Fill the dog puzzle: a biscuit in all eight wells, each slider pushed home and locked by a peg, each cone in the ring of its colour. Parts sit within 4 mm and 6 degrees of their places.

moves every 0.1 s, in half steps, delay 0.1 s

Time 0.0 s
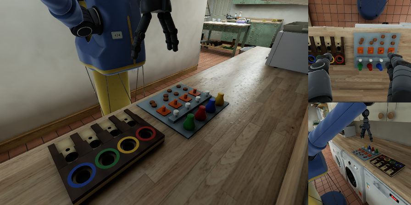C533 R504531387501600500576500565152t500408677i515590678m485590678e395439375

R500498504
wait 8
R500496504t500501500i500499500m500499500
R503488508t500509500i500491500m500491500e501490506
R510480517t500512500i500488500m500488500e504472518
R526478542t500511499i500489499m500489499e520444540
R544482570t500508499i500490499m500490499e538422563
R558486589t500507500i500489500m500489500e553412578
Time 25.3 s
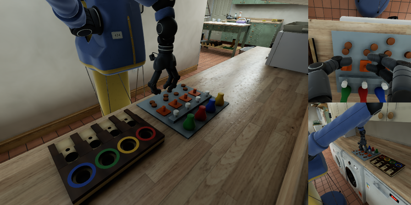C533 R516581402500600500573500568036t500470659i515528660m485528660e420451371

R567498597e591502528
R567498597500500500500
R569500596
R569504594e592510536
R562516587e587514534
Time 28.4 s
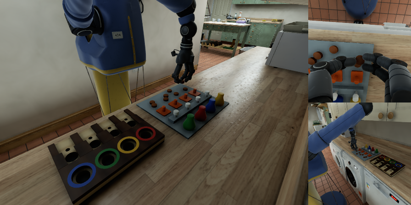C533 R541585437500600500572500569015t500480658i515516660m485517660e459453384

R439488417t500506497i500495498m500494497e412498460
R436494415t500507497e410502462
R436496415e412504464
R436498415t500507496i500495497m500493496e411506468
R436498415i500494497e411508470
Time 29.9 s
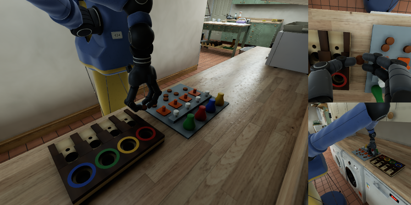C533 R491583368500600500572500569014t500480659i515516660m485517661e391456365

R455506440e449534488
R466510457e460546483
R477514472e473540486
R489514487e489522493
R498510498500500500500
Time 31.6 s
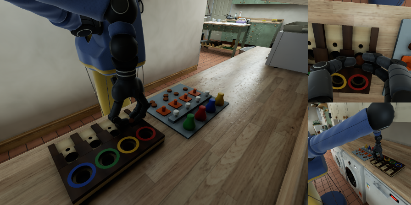C533 R481588354500600500572500569015t500479659i515516660m485517661e379465362

R503478510t500491500i500511500m500510500
R515474533t500493500
R528478562e526486502
R540484587e542484502
R547490602e552486501
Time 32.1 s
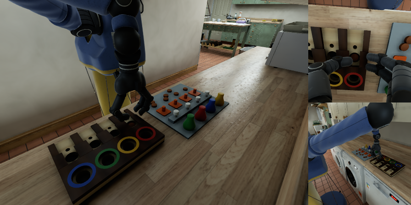C533 R484584361500600500572500569034t500471659i515527660m485528661e381463363

R549496606e560490501
R547500606e564492500
R545508598e564496500
R540516591
R530526568
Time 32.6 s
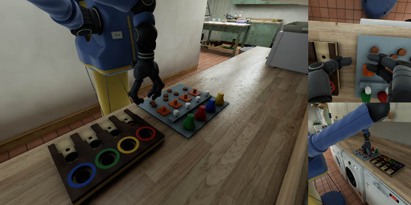C533 R496584387500600499572501569036t500470659i515528660m485528661e398458364

R520532544
R510526521
R503516508
R500506502
hold
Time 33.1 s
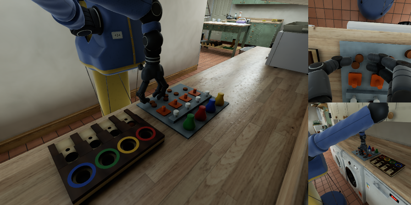C533 R501591397500600500573500569036t500470659i515528660m485528661e407462363

hold
hold
hold
R500506500t500507500i500495500m500494500
R500512500
R500512500i500495500
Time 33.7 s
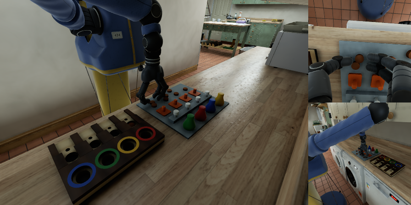C533 R501593397500600500572500569030t500473659i515526660m485526661e407462363

R500508502t500503500i500495500m500494500
Ri500495500m500494500
Rt500502500i500495500m500494500
Rt500503500i500495500m500494500
Rt500504500i500495500m500494500
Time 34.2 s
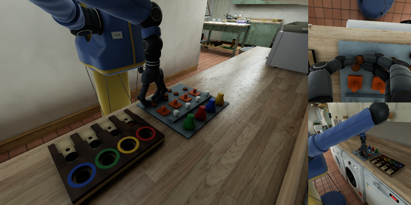C533 R501594397500600500572500569017t500478659i515519660m485517661e408464362

Rt500504500i500495500m500494500
Rt500501498i500498499m500498498
R498486502t500504496i500496497m500496496
R496470496t500507495i500494496m500494495e484484505
R486454479
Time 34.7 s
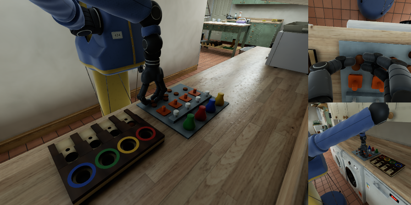C533 R501593396500600500572500569014t500479659i515517660m485515660e407464362

R472448458t500509496i500493497m500493497
R458458433
R449474418i500493496e426502500
R444488411e428508500
R446494412e430514498
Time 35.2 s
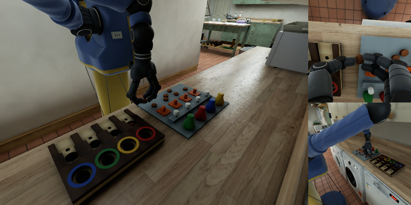C533 R491583381501600501572499569014t500479659i515517661m485515661e392460364

R444496411e432518498
R444498413e438518499
R446498412e444518501
R448500414e452518502
R451502424e460516502
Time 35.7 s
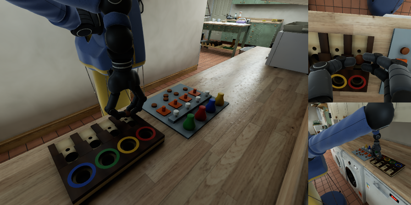C533 R477583356501600501572499569014t500479659i515517660m485515661e374464364

R460504435e470518499
R472508454e482516498
R481514470e490514497
R491514487
R498510498
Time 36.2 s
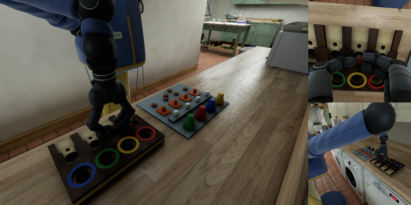C533 R468586342500600500572500569014t500479659i515517660m485515661e366467364

R500504502
hold
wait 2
R500498504
hold
hold
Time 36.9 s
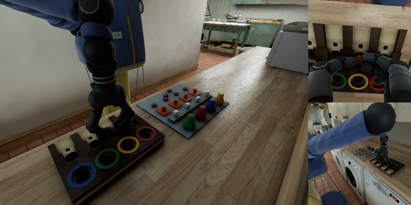C533 R468588342500600500572500569014t500479659i515517660m485515661e366468364

hold
R500498504t500504498i500496498m500496498
R500500504t500499500i500499500m500499500
Rt500498500i500502500m500502500
R500496502t500497500i500503500m500503500
R500486504t500495500i500506500m500507500
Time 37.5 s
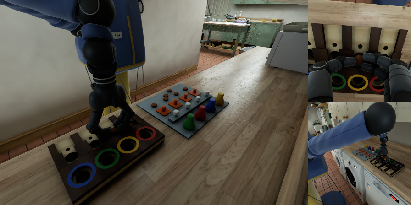C533 R468588342500600500572500569016t500478659i515517660m485515661e367468363

R505478510t500492500i500510500m500513500
R521474530t500494500m500511500
R539478555e530484499
R555484579e548482498
R566490593e560482497
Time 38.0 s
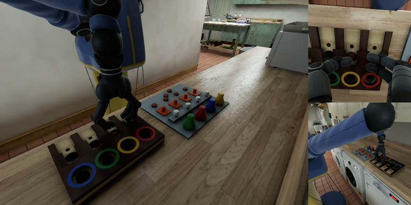C533 R474584350500600500573500569035t500470659i515527661m485528661e369465364

R569496596e566490494
R569496598e570490496
R569498598m500500499e574492498
R567500595e576494499
R564506591e576498499
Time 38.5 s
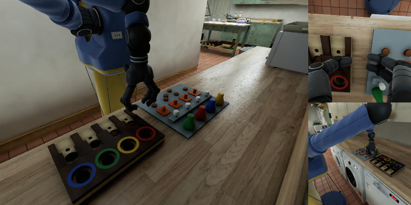C533 R492584375500600499573501569036t500470659i515528661m485528660e388460364

R557512579e572502500
R544522562
R528530542
R512526519
R503518508
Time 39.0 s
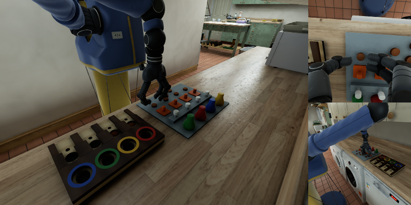C533 R503589391500600500573500569036t500470659i515528661m485528660e406460364

hold
R500500504
hold
hold
hold
R500506502t500505499i500495499m500496500
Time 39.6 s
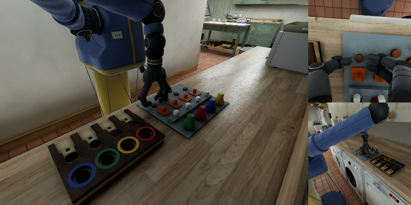C533 R503591391500600500572500569036t500470659i515528661m485528660e407462363

R500514502m500495500
R502514502t500505500i500495500
R502508502t500503500i500495500m500495500
R500502502t500502500i500495500m500495500
Rt500503500i500495500m500495500
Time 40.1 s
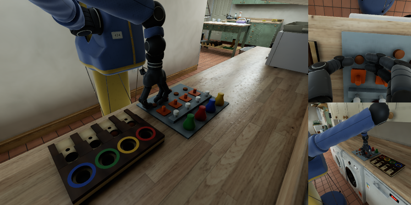C533 R504594391500600500572500569025t500475659i515522660m485523660e408464362

Rt500503500i500495500m500495500
Rt500504500i500495500m500495500
Rt500504500i500495500m500495500
R500496502t500501500i500495500m500495500
R500484502t500502498i500498499m500498499
